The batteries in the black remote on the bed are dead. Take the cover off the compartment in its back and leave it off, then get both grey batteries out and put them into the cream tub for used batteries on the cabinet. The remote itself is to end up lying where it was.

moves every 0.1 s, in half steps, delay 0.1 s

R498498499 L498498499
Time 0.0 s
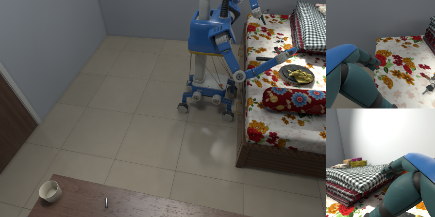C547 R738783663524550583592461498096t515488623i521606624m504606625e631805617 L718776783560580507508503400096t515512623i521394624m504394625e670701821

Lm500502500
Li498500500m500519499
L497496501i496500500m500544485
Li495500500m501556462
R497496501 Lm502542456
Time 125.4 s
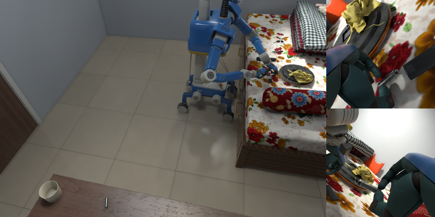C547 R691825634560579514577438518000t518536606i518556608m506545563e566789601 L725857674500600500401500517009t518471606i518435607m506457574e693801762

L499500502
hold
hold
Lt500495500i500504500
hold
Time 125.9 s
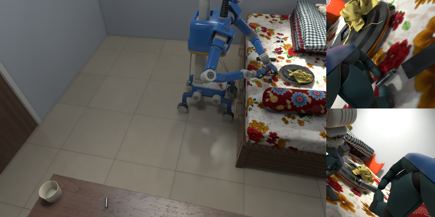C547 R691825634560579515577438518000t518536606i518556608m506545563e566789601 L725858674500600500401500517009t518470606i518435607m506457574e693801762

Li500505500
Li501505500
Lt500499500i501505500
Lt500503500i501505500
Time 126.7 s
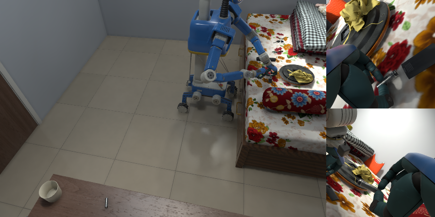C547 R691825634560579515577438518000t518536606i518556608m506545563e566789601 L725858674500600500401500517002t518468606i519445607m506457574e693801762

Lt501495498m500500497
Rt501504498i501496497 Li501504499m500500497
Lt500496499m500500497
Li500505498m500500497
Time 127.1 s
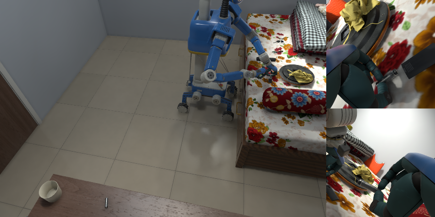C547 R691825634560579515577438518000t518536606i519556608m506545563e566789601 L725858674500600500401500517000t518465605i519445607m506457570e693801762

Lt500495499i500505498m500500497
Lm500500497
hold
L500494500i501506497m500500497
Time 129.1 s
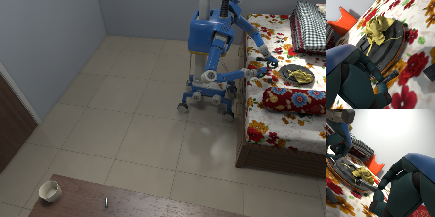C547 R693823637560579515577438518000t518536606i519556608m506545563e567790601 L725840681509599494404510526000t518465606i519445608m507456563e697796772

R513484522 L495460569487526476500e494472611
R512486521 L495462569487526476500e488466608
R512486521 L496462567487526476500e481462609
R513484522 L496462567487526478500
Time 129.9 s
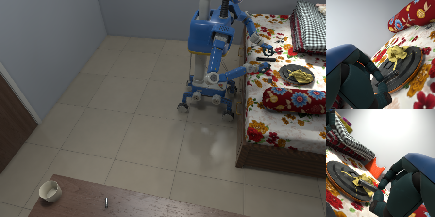C547 R699818646560579514577438518000t518536606i519556608m506545563e574798604 L724823710535587467430548553000t518465606i519445608m507456563e685780822

R512486521 L496462565487526478500e440442580
R510488516 L496470554489520481500e447456561
R507490513 L496478538493516487500
L497488519495508493500
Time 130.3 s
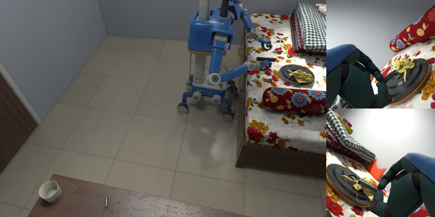C547 R701816649560579514577438518000t518536606i519556608m506545563e577801605 L724817720540580456445560558000t518465606i519445608m507456563e676771833

hold
L498498499
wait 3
R500496500 L499496502
R500490500e499494502 L499490502e503488499
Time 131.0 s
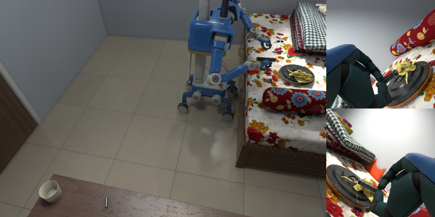C547 R701816649560579514577438518000t518536606i519556608m506545563e578801605 L724817721541579454447562558000t518465606i519445608m507456563e673771836

R498480499e499484502 L498480499e503480499
R497470501e497472501 L498470499e501472498
R497462501e500464500 L497462501e500466500
R499454502e500458500 L497454501e500458500
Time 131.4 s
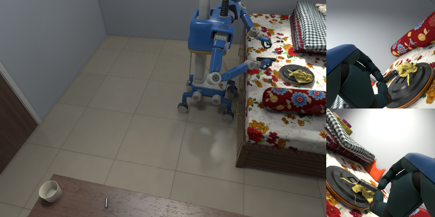C547 R701813649560579514577438518000t518536606i519556608m506545563e578798605 L724813721541579454447562558000t518465606i519445608m507456563e673767836

R498448499e501454498 L498446499e502452501
R498442499e502452496 L500442500e502448501
R498448499e501454498 L500448500e502452501
R499450502e501454498 L499452502e500454500
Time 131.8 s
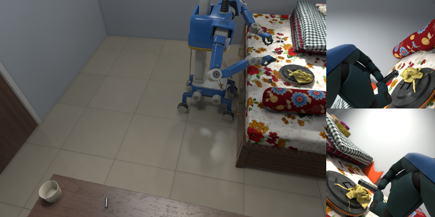C547 R701801649560579514577438518000t518536606i519556608m506545563e578787605 L724802721541579454447562558000t518465606i519445608m507456563e673755836

R499452502e500454500 L497454501e500454500
R500452500e500454500 L497452501e500454500
R498454499e500456500 L498452499e500456500
R497452501e500456500 L500452500e500456500
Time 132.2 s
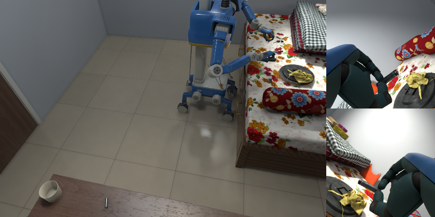C547 R701793649560579514577438518000t518536606i519556608m506545563e578779605 L724793721541579454447562558000t518465606i519445608m507456563e673747836

R497450501e500454500 L500450500e500454500
R498450499e500452500 L497450501e500452500
R498452499e500454500 L497452501e500454500
R498454499e500456500 L497454501e500456500
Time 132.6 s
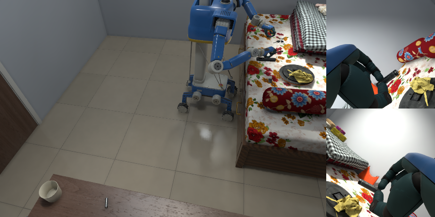C547 R701783649560579514577438518000t518536606i519556608m506545563e578770605 L724784721541579454447562558000t518465606i519445608m507456563e673738836

R499454502e500456500 L500454500e500458500
R499452502e500454500 L498454499e500456500
R497452501e500454500 L498452499e500454500
R498452499e500454500 L497452501e500454500
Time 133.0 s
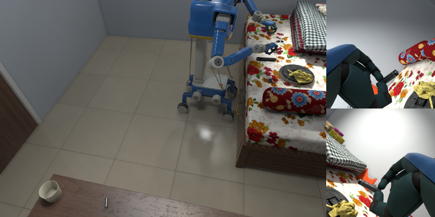C547 R701773649560579514577438518000t518536606i519556608m506545563e578758605 L724774721541579454447562558000t518465606i519445608m507456563e673726836

R498450499e501454498 L497448501e500452500
R498450499e501454498 L497450501e500454500
R497454501e500456500 L500454500e500458500
R497456501e499456502 L500456500e501458498
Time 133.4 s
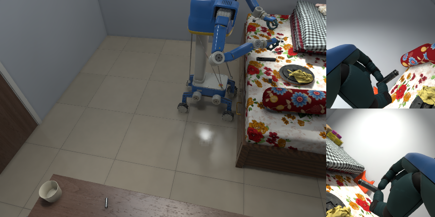C547 R701765649560579514577438518000t518536606i519556608m506545563e578751605 L724765721541579454447562558000t518465606i519445608m507456563e673719836

R499454502e500456500 L498454499e501456498
R500452500e501456498 L497452501e500454500
R498452499e500456500 L497452501e500454500
R498456499e497456501 L497456501e500458500
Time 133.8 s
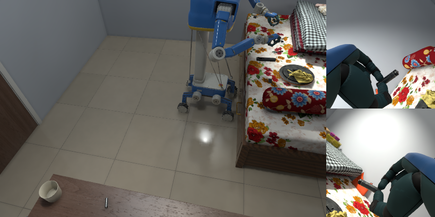C547 R701756649560579514577438518000t518536606i519556608m506545563e578742605 L724756721541579454447562558000t518465606i519445608m507456563e673710836

R497464501e498458504 L498462499e498464499
R497472501e498466504 L498472499e498472499
R497482501e499480502 L497482501e498484499
Re500492500 L497490501
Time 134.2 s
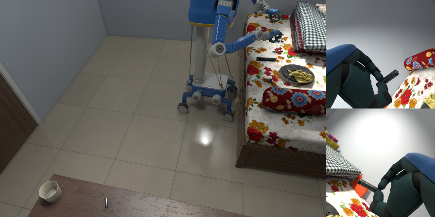C547 R701748649560579514577438518000t518536606i519556608m506545563e578733606 L724748721541579454447562558000t518465606i519445608m507456563e673702836

hold
hold
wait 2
B500500499
B500499496
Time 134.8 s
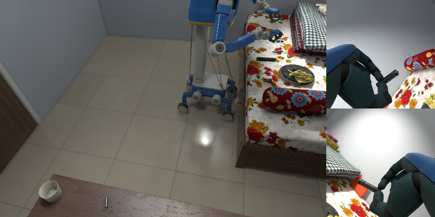C547 R701748649560579514577438518000t518536606i519556608m506545563e578733606 L724748721541579454447562558000t518465606i519445608m507456563e673701836

R498496499 B500497492
B500495489
B500495486
R497498496501500498500 B499494485
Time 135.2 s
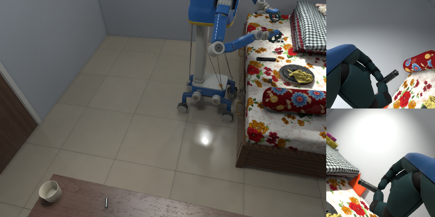C547 R699747646560579513577439517000t518536606i519556608m506545563e574732605 L724748717540579452449562559000t518465606i519445608m507456563e676701832

B499494484
R497496501 B500494485
B500496487
B500497490
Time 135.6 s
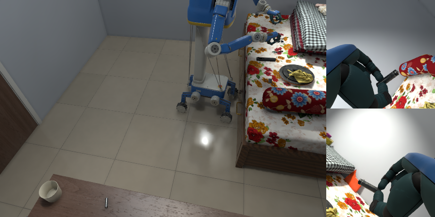C547 R695747639561578510577438513000t518536606i519556608m506545563e568733604 L722748709538579451451562562000t518465606i519445608m507456563e679701826

B500498493
hold
hold
hold
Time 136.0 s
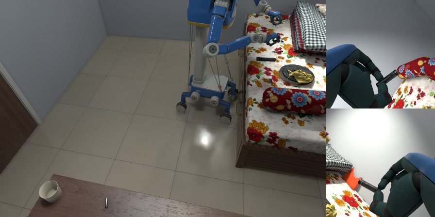C547 R693747636561578509578438512000t518536606i519556608m506545563e566733604 L722748706537579450452562563000t518465606i519445608m507456563e681701825

hold
hold
hold
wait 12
B499500500
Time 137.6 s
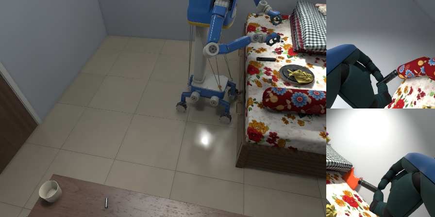C547 R693747637561578509578438512000t518536606i519556608m506545563e566733604 L722748706537579450452562563000t518465606i519445608m507456563e681701825

B491499498
B479496495
B465494493
B454492491
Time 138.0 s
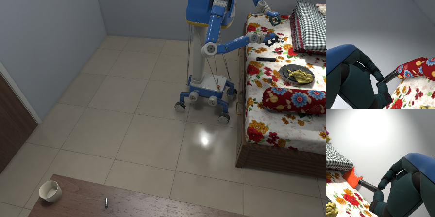C547 R686748637561579509578438511000t518536606i519556608m506545563e557733606 L715749707536579450453562563000t518465606i519445608m507456563e674701825

B445491488
B439490487
B436490486
B435489486
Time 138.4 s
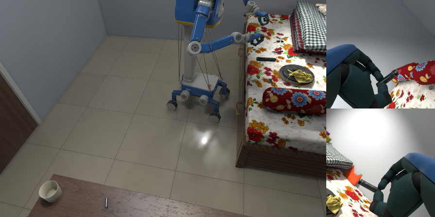C547 R658747640562578507578438508000t518536606i519556608m506545563e529733613 L690748708534579449455562565000t518465606i519445608m507456563e654701828

B438490487
B445491489
B454493490
B465494492
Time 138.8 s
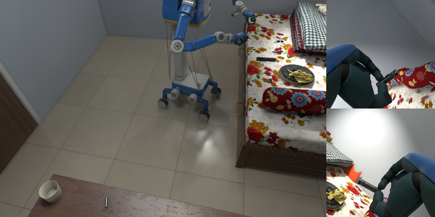C547 R634747643562578505578438506000t518536606i519556608m506545563e508733619 L667747710533578448458562566000t518465606i519445608m507456563e638701831

B478496495
B491498498
B500498498
B504494495
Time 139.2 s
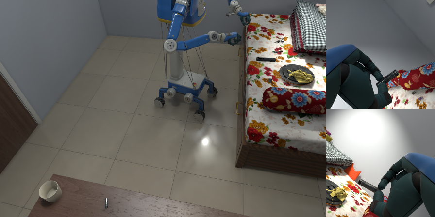C547 R625747644562578504578438504000t518536606i519556608m506545563e496733623 L660747711532578447459562567000t518465606i519445608m507456563e630701832

B506489492
B508484488
B510480484
B512476481
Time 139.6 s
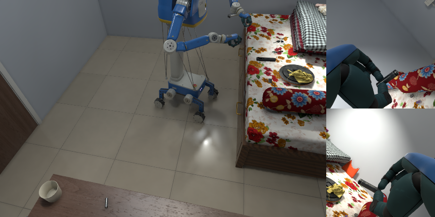C547 R624747637562579502578438503000t518536606i519556608m506545563e494733619 L660748703531578446460562567000t518465606i519445608m507456563e632701826

B513472478
B515468475
B517464471
B519461468
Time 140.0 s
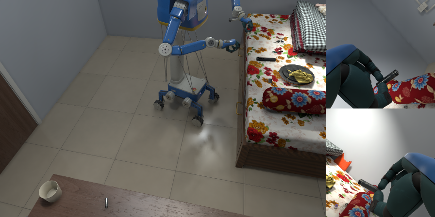C547 R615747614562578497578438496000t518536606i519556608m506545563e483732606 L656748677526578444466562570000t518465606i519445608m507456563e639701800

B520457465
B521453463
B523450461
B524447458
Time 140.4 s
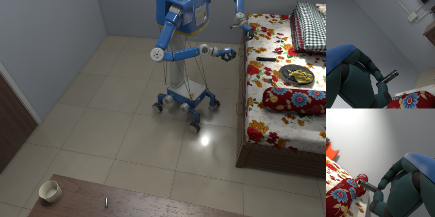C547 R602747589561579492578438489000t518536606i519556608m506545563e473732595 L649748648521579442472562573000t518465606i519445608m507456563e643701777

B526443455
B527441453
B528438451
B529436449
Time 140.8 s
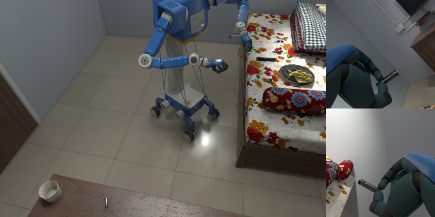C547 R577747551559579482575438478000t518536606i519556608m506545563e448732575 L633748602512579439483562577000t518465606i519445608m507456563e645701726

B529434448
B530432446
B531430445
B531430445
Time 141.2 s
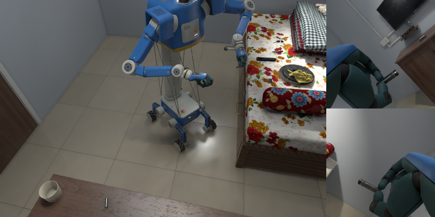C547 R550747521556579475572438468000t518536606i519556608m506545563e428732563 L612748564504579438494562578000t518465606i519445608m507456563e642701691

B531429444
B532428443
B532429444
B531428443
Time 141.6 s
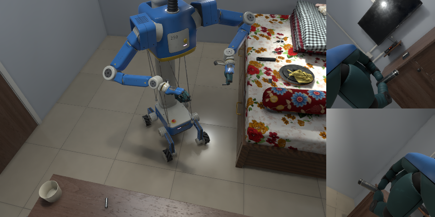C547 R507747485551578465564438455000t518536606i519556608m506545563e392733548 L575748516493579439508562578000t518465606i519445608m507456563e626701631

B531427442
B532428443
B532429444
B531430445
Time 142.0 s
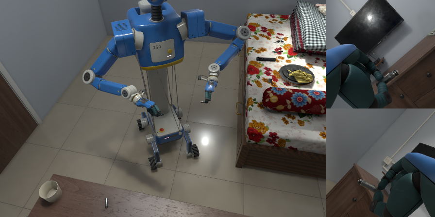C547 R463747461545578457556438445000t518536606i519556608m506545563e360733542 L536748480483579441521562576000t518465606i519445608m507456563e605701585

B530431446
B530433447
B529436449
B528438451
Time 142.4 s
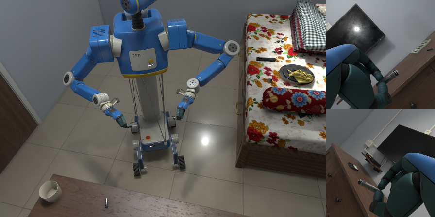C547 R424747446538578451548438438000t518536606i519556608m506545563e337733541 L499748455475579444531562572000t518465606i519445608m507456563e585701554

B527440452
B526442454
B525444456
B524448459
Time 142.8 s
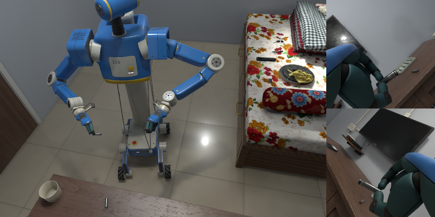C547 R379747436531578446538438432000t518536606i519556608m506545563e303733544 L454748434467579448542562567000t518465606i519445608m507456563e550701515

B522451461
B521455463
B519458466
B518462470
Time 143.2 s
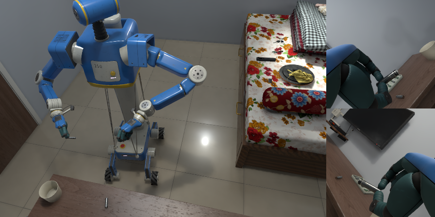C547 R346748434525578443531438428000t518536606i519556608m506545563e283733548 L421748424461579452549562562000t518465606i519445608m507456563e526701493

B516465473
B514470476
B512475479
B511479483
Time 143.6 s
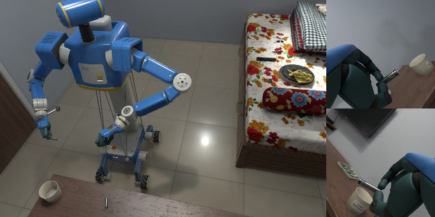C547 R326748434521578442526438426000t518536606i519556608m506545563e272733552 L400748419458579455553562558000t518465606i519445608m507456563e511701483

B509483486
B506487489
B504491493
hold
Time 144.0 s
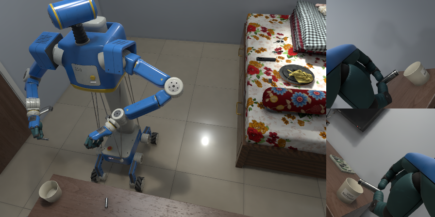C547 R315748434519578441523438425000t518536606i519556608m506545563e264733555 L388748416457579456555562556000t518465606i519445608m507456563e500701476

hold
hold
hold
hold
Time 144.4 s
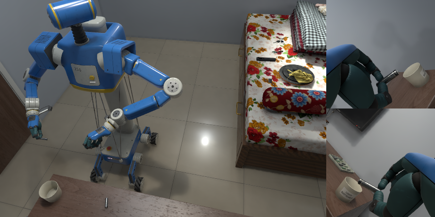C547 R315747434518578441523438425000t518536606i519556608m506545563e263733555 L388748417456579456555562556000t518465606i519445608m507456563e499701475

hold
hold
R506500483503498508500
R515504461504494518500t500504498
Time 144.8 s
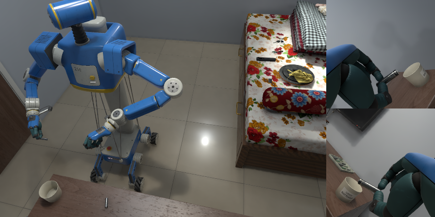C547 R315748433517579441524439425000t518536606i519556608m506545563e263733553 L388748417456579456555562556000t518465606i519445608m507456563e499701475

R523506436506492528500
R527510424508492533500
R529510419507490535500
R531510419509490536500
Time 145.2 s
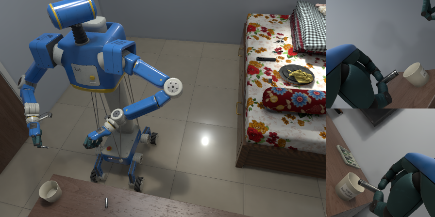C547 R319750421505584446539448424000t518536606i519556608m506545563e262733538 L387748416456579456555562556000t518465606i519445608m507456563e498701475

R530510421509490536500
R531510419509490536500
R529512419507490535500
R529510419507490535500
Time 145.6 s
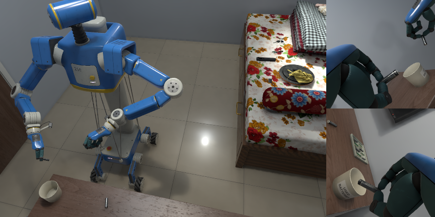C547 R325754401484586451557468425000t518536606i519556608m506545563e266729507 L388748416456579456555562556000t518465606i519445608m507456563e499701475

R530512421508490533500
R530514421510490534500
R529522423509490536500
R526528426506490532500
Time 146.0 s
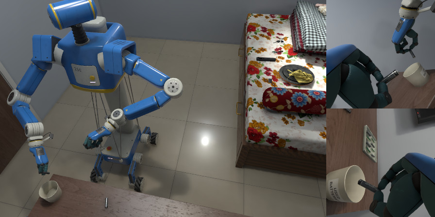C547 R330757387469583454567485427000t518536606i519556608m506545563e273724492 L388748416456579456555562556000t518465606i519445608m507456563e499701475

R521540444505492525500
R513548464503494517500
R505554485
R499556497
